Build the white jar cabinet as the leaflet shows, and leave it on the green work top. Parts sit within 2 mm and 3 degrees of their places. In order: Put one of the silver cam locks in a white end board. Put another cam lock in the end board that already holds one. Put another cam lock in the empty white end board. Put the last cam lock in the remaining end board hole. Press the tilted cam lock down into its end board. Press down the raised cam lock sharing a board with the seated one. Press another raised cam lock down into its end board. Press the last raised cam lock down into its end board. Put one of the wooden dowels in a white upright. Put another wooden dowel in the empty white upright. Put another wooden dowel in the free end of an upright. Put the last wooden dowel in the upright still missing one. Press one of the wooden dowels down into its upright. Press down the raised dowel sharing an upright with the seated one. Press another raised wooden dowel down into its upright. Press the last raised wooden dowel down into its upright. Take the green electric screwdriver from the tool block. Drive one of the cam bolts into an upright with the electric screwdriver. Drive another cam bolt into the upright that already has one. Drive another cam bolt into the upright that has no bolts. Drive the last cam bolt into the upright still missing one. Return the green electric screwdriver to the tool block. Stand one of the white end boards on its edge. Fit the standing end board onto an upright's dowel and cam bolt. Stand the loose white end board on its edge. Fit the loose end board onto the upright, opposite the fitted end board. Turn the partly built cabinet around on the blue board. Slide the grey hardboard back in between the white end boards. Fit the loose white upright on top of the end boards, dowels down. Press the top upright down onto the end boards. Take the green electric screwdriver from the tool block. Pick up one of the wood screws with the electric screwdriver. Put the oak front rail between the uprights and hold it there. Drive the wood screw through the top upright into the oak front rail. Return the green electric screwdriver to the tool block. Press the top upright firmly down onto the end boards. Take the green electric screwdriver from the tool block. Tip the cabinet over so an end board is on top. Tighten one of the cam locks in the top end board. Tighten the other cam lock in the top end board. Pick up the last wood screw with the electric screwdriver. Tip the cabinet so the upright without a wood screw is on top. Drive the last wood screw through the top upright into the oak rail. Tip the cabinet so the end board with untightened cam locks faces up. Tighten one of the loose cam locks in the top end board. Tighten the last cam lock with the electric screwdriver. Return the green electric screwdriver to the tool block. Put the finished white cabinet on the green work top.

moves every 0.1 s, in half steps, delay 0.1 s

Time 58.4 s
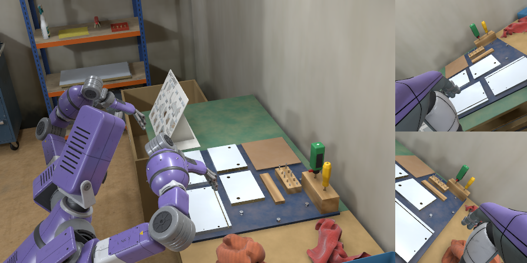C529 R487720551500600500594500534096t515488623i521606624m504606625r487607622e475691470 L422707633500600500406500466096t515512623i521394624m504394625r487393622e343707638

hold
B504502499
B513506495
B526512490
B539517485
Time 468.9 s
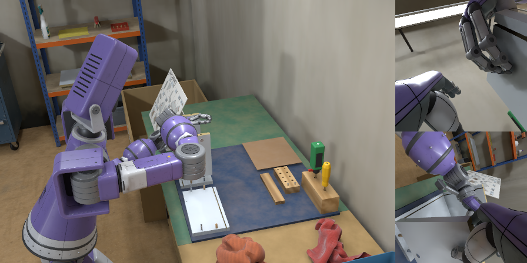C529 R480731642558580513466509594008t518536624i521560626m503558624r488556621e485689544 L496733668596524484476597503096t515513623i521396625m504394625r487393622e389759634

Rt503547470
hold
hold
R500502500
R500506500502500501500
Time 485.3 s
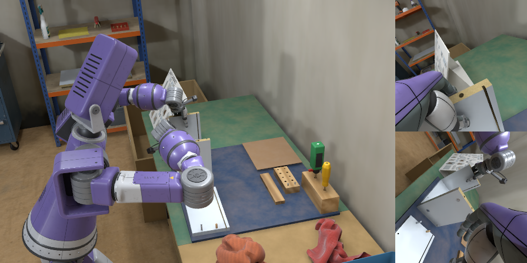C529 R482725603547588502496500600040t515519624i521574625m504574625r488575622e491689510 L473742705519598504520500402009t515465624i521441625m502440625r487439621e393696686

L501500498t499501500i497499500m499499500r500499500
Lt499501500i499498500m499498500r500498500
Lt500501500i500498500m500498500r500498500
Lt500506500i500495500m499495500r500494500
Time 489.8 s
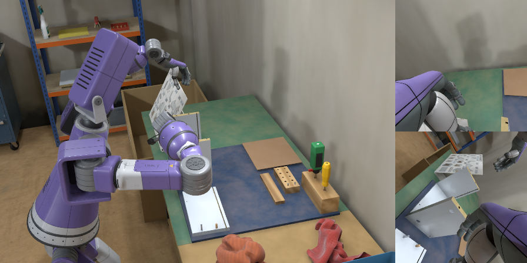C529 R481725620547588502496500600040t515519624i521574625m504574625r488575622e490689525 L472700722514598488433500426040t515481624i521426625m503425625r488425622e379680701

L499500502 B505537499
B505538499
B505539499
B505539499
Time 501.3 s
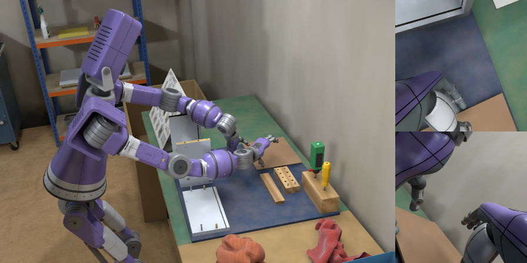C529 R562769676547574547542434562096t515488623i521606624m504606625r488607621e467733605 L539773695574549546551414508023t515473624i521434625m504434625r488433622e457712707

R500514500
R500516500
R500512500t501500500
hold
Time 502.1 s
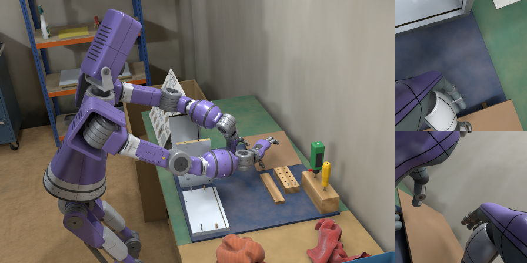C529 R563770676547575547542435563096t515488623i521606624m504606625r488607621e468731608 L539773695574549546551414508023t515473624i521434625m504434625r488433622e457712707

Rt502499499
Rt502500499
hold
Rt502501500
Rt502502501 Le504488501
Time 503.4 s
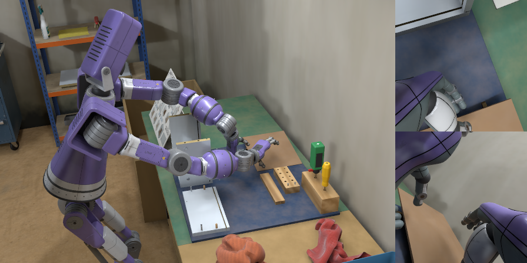C529 R563771676547575547542434563096t515492623i521606624m504606625r488607621e468731608 L539773695574548546551414508023t515473624i521434625m504434625r488433622e460702707

hold
hold
L510502503
L519506508
Rt503500501 L524508509502500501500
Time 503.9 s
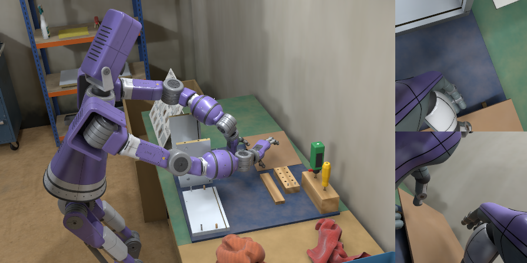C529 R563771676547575547542434563096t515492623i521606624m504606625r488607621e468731608 L539773695574549546551414508023t515473624i521434625m504434625r488433622e461702706

L521508509
L520508511500500500500
Rt504498499 L523508513r499500500
L523508513
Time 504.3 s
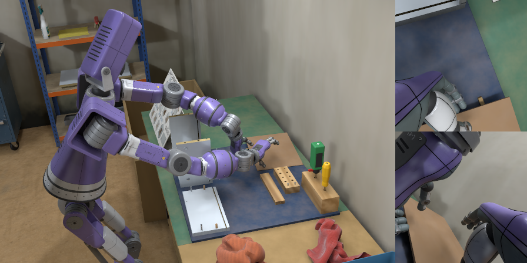C529 R563771676547575547542434563096t514494624i521606624m504606625r488607621e468731608 L544774697574549546552415508023t515473624i521434625m504433625r488433622e461704701

Rt505497499 L520508511
L512506507
Rt506498500
Rt506498500
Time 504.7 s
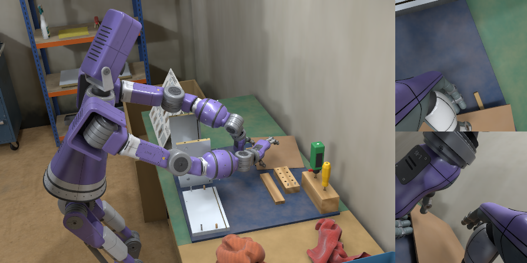C529 R563771676548575547542434563096t514495623i521606624m504606625r488607621e468731608 L548775699574549546552415508023t515473624i521434625m504434625r487433622e462706696

Lt500497500i500502500m500503500
Lt500495500i500505500m500505500
Rt505497500 Lm500505500
Lt500496500i500505500m500505500
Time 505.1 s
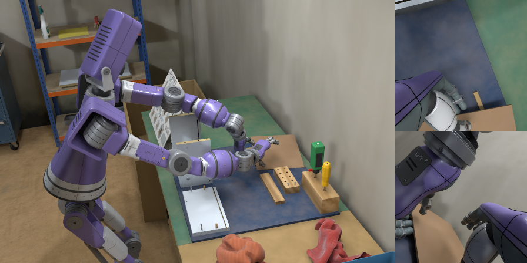C529 R563771676547575547542434563096t516495624i521606624m504606625r488607621e468731608 L548775700574549546551415508019t515470624i521436625m504436625r487433622e462706696

Lt500496500i500505500m500499500
Lt500496500i500505500
Rt502496499 Lt500496500i500505500
Lt500496500i500505500
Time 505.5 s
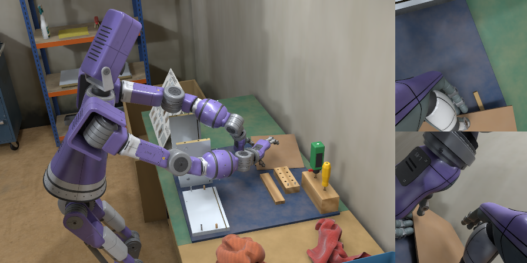C529 R563771676547575547542434563095t518496624i521606624m504606625r488607621e468731608 L548775700574549546551415508011t515465624i521442625m504437626r487433622e462706696

Lt500496500i500505500
Rt501496499 Lt500496500i500505500
Lt500496500
Lt500496500
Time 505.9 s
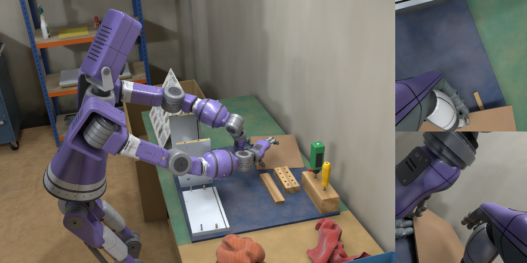C529 R563771676547575547542434563095t518496624i521606624m504606625r488607621e468731608 L548775700574549546551415508003t515460624i521448626m504436626r487433622e462706696

Rt500496499 Lt501491497i499507498m500505499r501502500
Lt503477490i499515494m500510497r501504499
Lt504473486i498519491m500511496
Lt503483493i498513495m500506498
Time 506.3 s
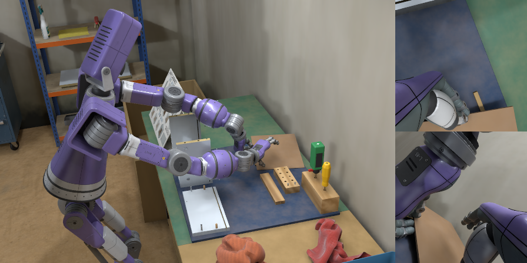C529 R563771676547575547542434563095t517495624i521606624m504606625r488607621e468731608 L548776699574549546551415508000t514454623i524450626m504441625r488435621e462706696

Rt500496499 Lt504487494i496511495m500504498r500502500
Lt504493498i498507497m500503499r500501500
R498496499 L494490501t504498500i498505498m500502500
R498474499 L481470498500504500500
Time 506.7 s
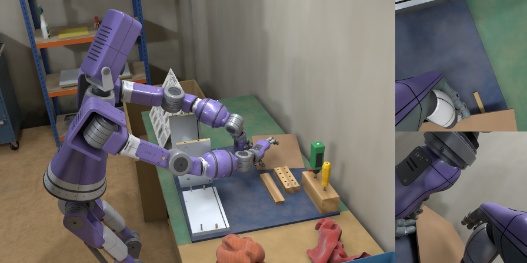C529 R563771676547575547542434562096t516495623i521606624m504606625r488607621e468731608 L548775699574549546551415508000t511450621i521453624m504442624r488437621e462706696

R496454492 L470456499499504502500i499504498e495458569
R494446479t500498500 L467456499496504502500t505495499i499505498m501503499e493458562
R489444457t499497501e504504410 L471462497494502501500t505494498i500504498
R481440432t499496500e502502385 L476466498493502502500t506492497m501503499
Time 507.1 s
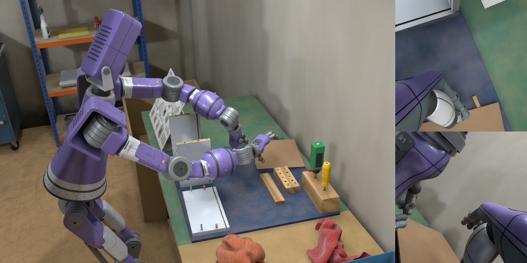C529 R562762673548574547542434562096t517491623i521606624m504606625r488607621e467733600 L542767699575550543552415508000t511452622i521454624m504442625r488437621e461699708

R474434422 L478458498493500505500t506491496i499505497m500503498r500501500
R472424420t499499500 L477440497494500508500t506490496m500504498
R476414428 L478430498494498516500t505493497i499503498m500503498
R476408434 L487426500492496525500t504502501i501498501m500500501r500499500
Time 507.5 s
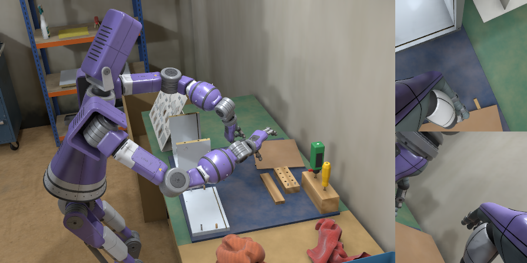C529 R557747657548574547542434562096t515487623i521606624m504606625r488607621e467732577 L537756698573555541555417512000t510451622i520454624m504442625r488438621e459693716

R478408438 L495432496487488523500i502497501m500499500
R478406438 L496442492483474512500t504502501
R477406434497500503500 L495450493479462501500m500501500
R473414432496502507500 L495454493478456495500t503502500m500501500e499476502
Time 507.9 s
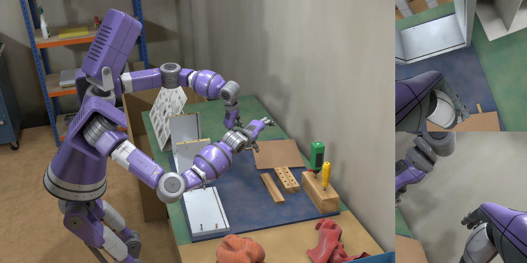C529 R553730646548574547542434562096t515488623i521606624m504606625r488607621e465727562 L535744698562566542563426524000t511453622i522454624m504441625r488437621e460686715

R473430423493506512500 L495456496478456495500i501497501r500499500
R469448412486512520500 L495454493478454495500
R468474409483514527500 L495458493478456495500t502501500
R472486415483516527500 L497456495477456494500
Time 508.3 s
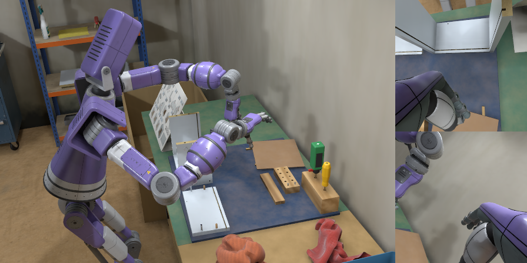C529 R546715627542583538553444564096t515488623i521606624m504606625r488607621e463718549 L533734696548573549545431557000t511453621i522454624m504442625r488436621e459682715

R472496417482516529500 L495456496477456494500i501496501
R472498417480518530500 L495454496478456495500
R472498417479516529500 L495448493478456495500
R472498415479516529500 L492436494478454495500i502496502
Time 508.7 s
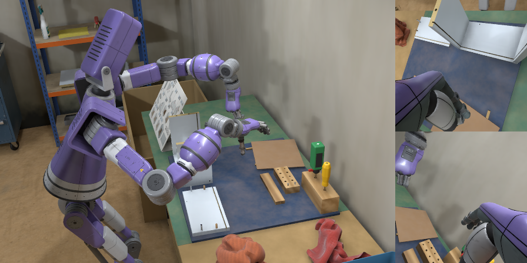C529 R539714608527594522570465562096t515488623i521606624m504606625r488607621e459710540 L532724695535579550521441578000t511454621i522455624m504442625r488436621e458679718

R472498417480516530500 L489424491478456495500e485464519
R472498417480518530500 L488412490477456494500e485456519
R476500426481516526500 L485404490477456494500
R481500441486512520500 L483402489478456495500
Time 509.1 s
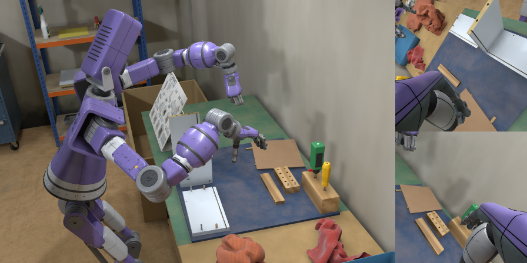C529 R533714590508600506582490556096t515488623i521606624m504606625r488607622e457702534 L529708693523586546491455589000t511454621i524451625m504442625r488436621e455672722

R488500461491508514500 L483402489477456497500
L485404487477456497500
L485402490478454495500t502493498i499505499m500503499
L484402492478454495500t505475487i498515493m501508496r500503499e479450503
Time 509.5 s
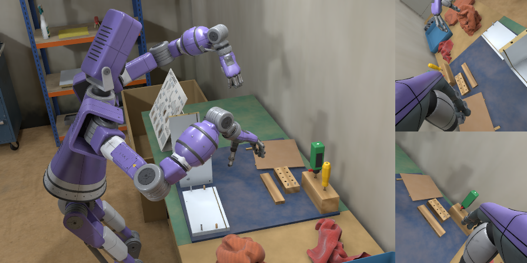C529 R530714583500600501585500552096t515488623i521606624m504606625r488607621e456700533 L525687690512592537461471587000t512454621i524451625m504442625r488436621e452664723

L480410489478456495500t506470483i497518491m501510495r500504499
R500500500 L477420487477456494500t505480489i500513493m500507496r500503499
L473442483477456494500t506488495i505506498m500505498r500500501
L468466479478456495500t504498499i506500501m500502499
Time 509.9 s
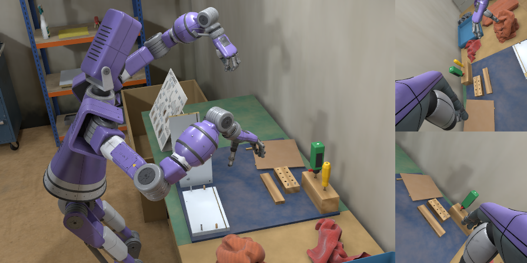C529 R530714583500600500585500552096t515488623i521606624m504606625r488607622e456699533 L521669687506597524433486573000t508449619i518456623m504442625r488439620e448655725

L461488475478456495500t503506502i506495502m501500500r500498501
L456504472478456495500r500499500
L453510472477456494500
L452512471475454495500e468500536
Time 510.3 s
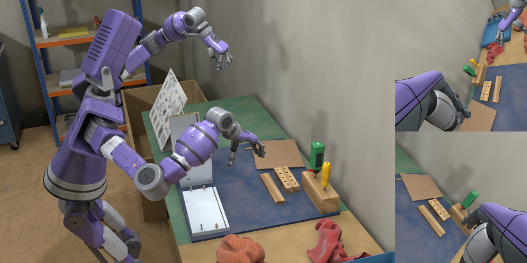C529 R530714583500600500585500553096t515488623i521606624m504606625r488607621e456699533 L513667682505599512415498553000t511452621i523455624m504441625r488437621e442654732

L452514471477454497500t502502501e469494529
L453514469477454497500
L454512470477456497500
L454510470475458495500
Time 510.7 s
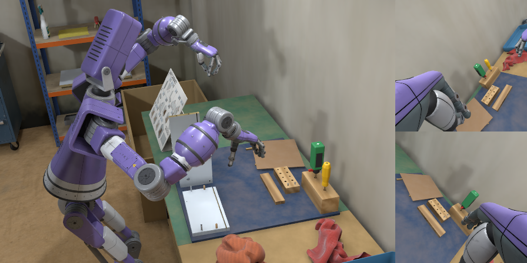C529 R530714583500600500585500553096t515488623i521606624m504606625r488607622e456700533 L502670674508600495402508518000t511454621i523455624m504441625r488437621e436654739

L458512473478460495500
L464514478484468497500
L474518484488476498500m500501500
L488526490493488499500
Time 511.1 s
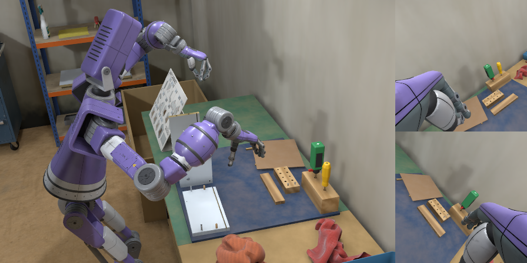C529 R530714583500600500585500553096t515488623i521606624m504606625r488607621e456700533 L494673669514598485401512491000t511454621i523455624m504441625r488437621e433653740

L495524496497496500500
L500514500
L500504500
hold
